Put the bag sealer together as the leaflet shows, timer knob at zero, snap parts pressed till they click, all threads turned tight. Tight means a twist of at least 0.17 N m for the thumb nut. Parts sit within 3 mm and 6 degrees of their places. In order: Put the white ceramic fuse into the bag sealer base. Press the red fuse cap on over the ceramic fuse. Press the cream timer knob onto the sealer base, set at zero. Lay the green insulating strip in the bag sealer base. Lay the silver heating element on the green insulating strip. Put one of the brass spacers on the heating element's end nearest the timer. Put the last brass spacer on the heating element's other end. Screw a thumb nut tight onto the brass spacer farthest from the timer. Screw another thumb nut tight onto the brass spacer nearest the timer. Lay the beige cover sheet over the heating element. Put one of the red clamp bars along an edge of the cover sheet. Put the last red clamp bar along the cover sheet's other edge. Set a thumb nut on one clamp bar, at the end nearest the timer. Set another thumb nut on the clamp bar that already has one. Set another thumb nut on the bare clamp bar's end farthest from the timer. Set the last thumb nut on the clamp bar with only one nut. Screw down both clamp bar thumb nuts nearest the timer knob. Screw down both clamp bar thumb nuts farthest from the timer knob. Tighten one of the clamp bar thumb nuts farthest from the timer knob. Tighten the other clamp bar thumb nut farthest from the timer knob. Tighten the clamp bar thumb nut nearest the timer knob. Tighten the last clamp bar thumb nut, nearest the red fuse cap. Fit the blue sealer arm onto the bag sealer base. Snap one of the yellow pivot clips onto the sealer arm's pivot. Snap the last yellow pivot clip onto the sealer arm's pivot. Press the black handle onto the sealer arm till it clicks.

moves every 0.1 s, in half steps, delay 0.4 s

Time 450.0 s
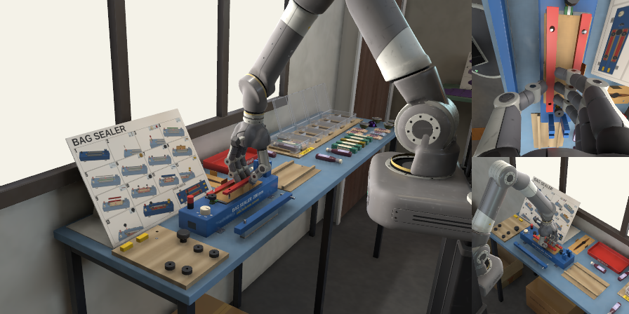C520 R514627559495600504417494556010t500482675i530515678m500516678r470517678e564481515

R501502502
R501506502498502501500
R501512502
R501516502
R500514500
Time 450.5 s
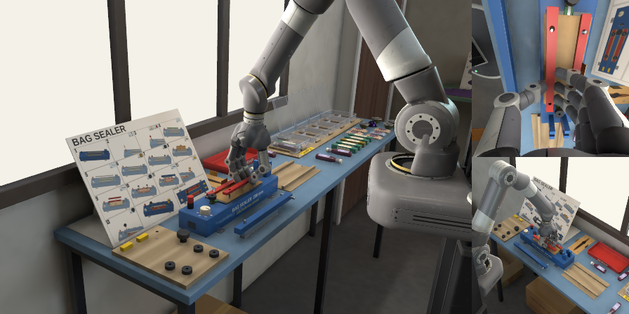C520 R514627559495600504418493556010t500482675i530515678m500516678r470517678e564481515

R500510500
hold
hold
hold
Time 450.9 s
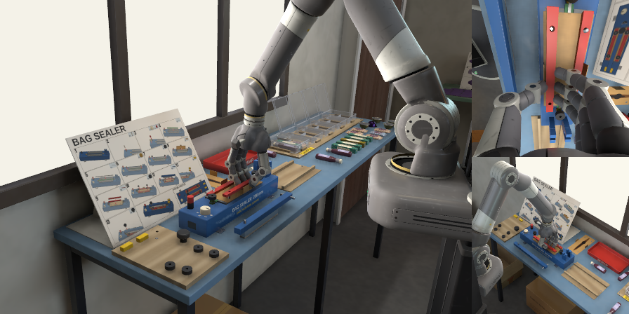C520 R514629560494600503418494557010t500482675i530515678m500516678r470517678e563483517

hold
Rt500509497i500495498m500494498r500495499
Rt500499500i500499500m500499500r500499500
Rt500499500i500501500m500502500r500501500
Rt500498500i500503500m500503500r500503500
Rt500497499i500504500m500505500r500505500
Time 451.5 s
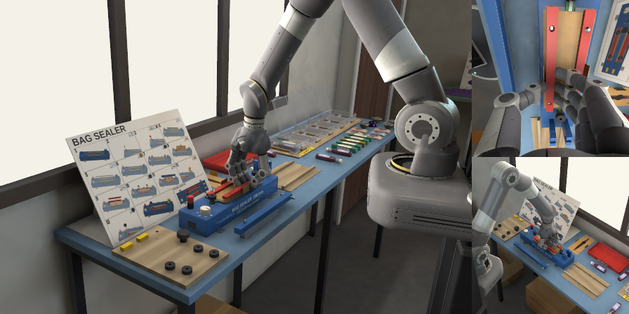C520 R514631560494600503418493557010t500482675i530515678m500516678r470517678e562483517

Ri500504500
Rm500504500r500504500
Rt500499500
R500494500
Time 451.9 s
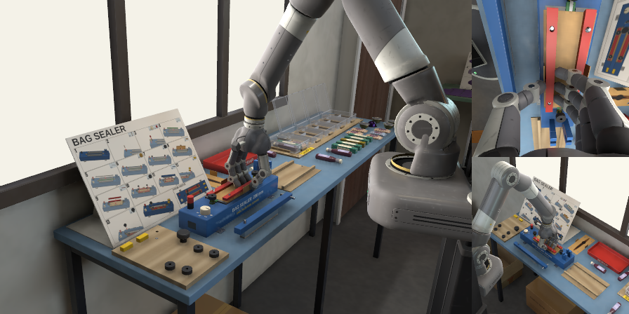C520 R514631560494600503418493557015t500479676i530517678m500518678r470518678e563483517

R500484500r500501500
R497474495i500501500r500499500
R492464484t500499500
R491468478
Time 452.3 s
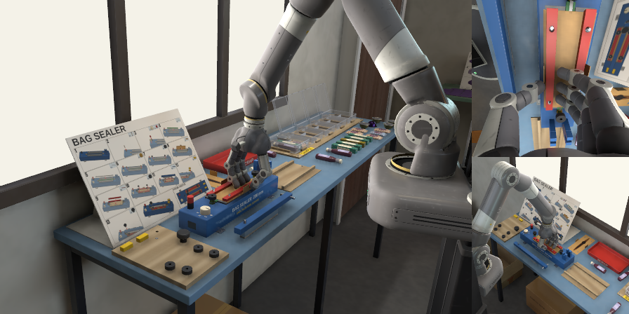C520 R514631560494600503418493557021t500477675i530521678m500522678r470523678e562483517

R491480482
R494492490
hold
hold
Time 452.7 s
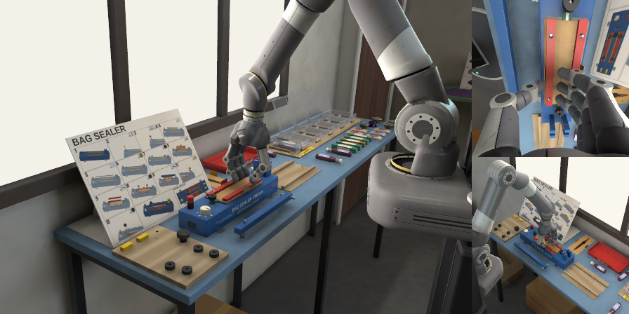C520 R513624557494600503418493557022t500477675i530521678m500522678r470522678e565480514

hold
Rt500496502i500506502m500503501r500505502
Rt500480506i500522505m500520505r500526506
Rt500460507i500558503m500544505r500561502
Rt500445502i500580488m500558500r500585484
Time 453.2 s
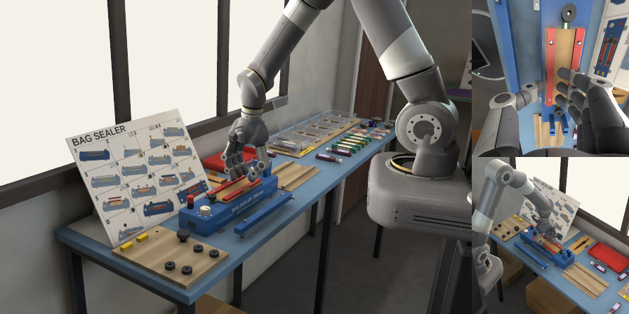C520 R512623555494600503418493557023t500476675i530521678m500522678r470522678e566479512

Rt500451496i500569480m500549495
Rt500467494m500528494
Rt500481494i500518489r500516489
Rt500489496i500512491r500512491
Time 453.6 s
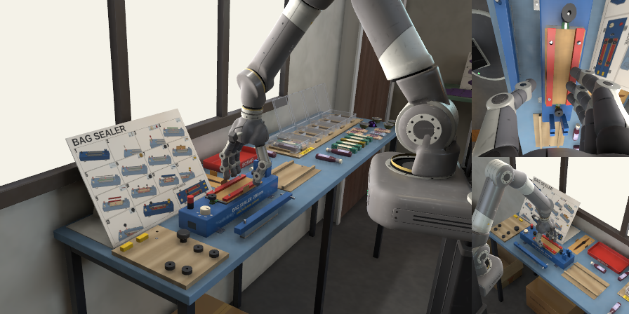C520 R512623555494600503418493557097t500442683i530576683m500562684r470579681e566479512

Rt500495498i500510493
R498500494500504500500t500506499i500507494m500492500r500506495
R497500488502512499500t500512500m500488500
R494498480502518499500m500489499
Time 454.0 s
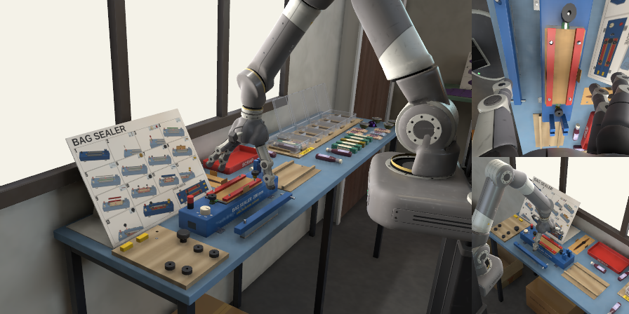C520 R512623555494600503418493557152t500411677i530616664m500590678r470616663e566479512

R492498472500524500500t500509499m500490499
R491500468500526500500t500507499m500489499
R493502467499528498500t500507499m500488500
R492502465499528498500t500507499m500487500
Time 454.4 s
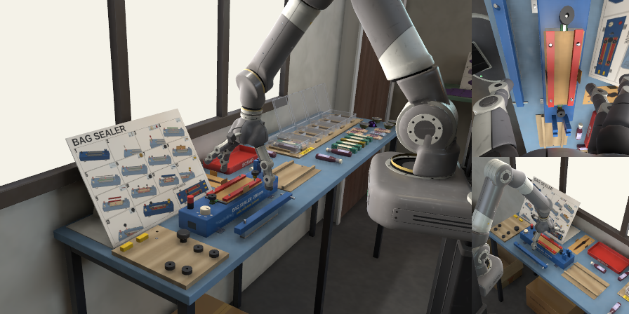C520 R512623554495600504422493562140t500417677i530624657m500580679r470624657e566479511

R491500468500528500500t500507500m500487501
R491500468500526500500t500508500m500487500
R491500468499526498500t500508500m500488500
R490502466497528499500t500509500m500488497
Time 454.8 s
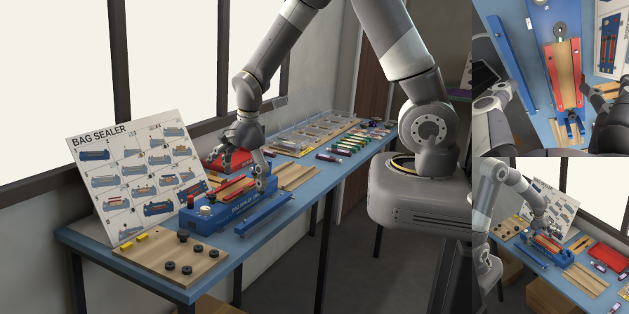C520 R510623547496600504436494577118t500425676i530624657m500566678r470624657e564479505

R491500468498528501500t500510500m500488491
R493500467500528500500t500510500m500487485
R493500467499528498500t500510500m500488486
R490502466499526498500t500510500m500489491
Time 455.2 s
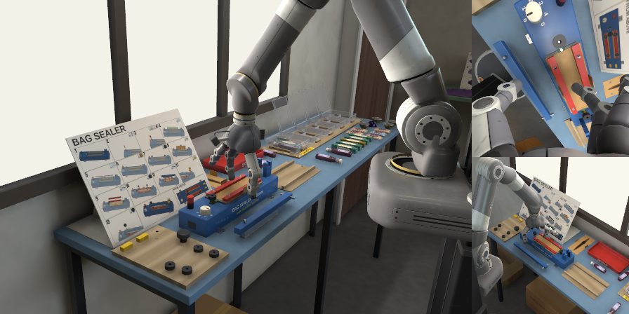C520 R507623538497600504457495590091t500435676i530624657m500549677r470624657e562479499

R490500469500526500500t500510497m500491496
R491500468498528501500t500512491m500497499
R493502467498528501500t500512486m500496499
R491504468499526498500t500512485m500498500
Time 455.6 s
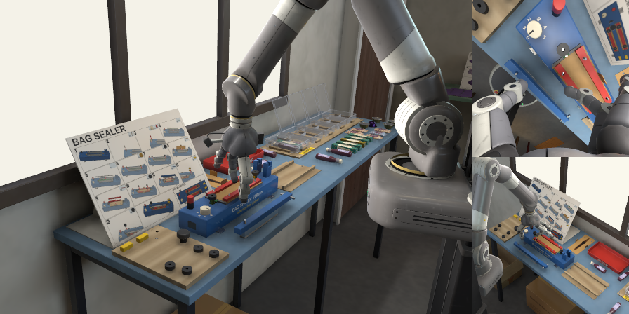C520 R506623532499600504475495597066t500445676i530624657m500534662r470624657e561479495

R490504466499526498500t500511490
R491506468500528500500t500508495
R492506469500528500500t500506499
R493508467498528501500t500496504i500499501m500495498r500499501
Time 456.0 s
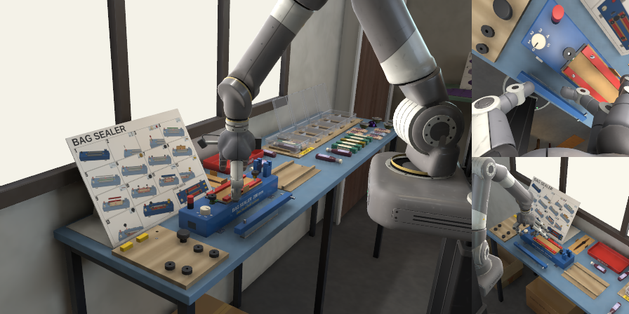C520 R504623525499600504496496600044t500460666i530624657m500527660r470624657e560479490

R491510468498526501500t500503501i500501500m500499500r500501500
R491514468498526501500m500501500
R491514468500528500500t500504498m500502501
R491516468500528500500
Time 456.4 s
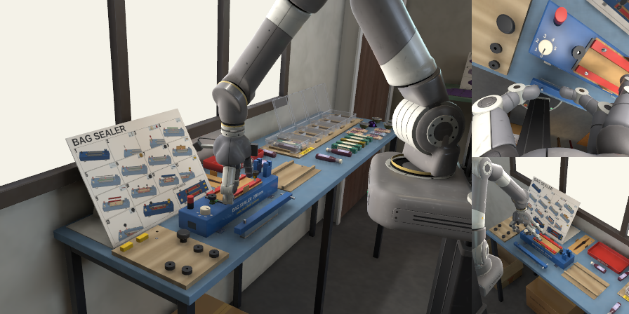C520 R502625516501600503520497598033t500469658i530624657m500526660r470624657e558480483

R491516468498526501500
R493516467498526501500
R493516467498528501500
R490516466498528501500
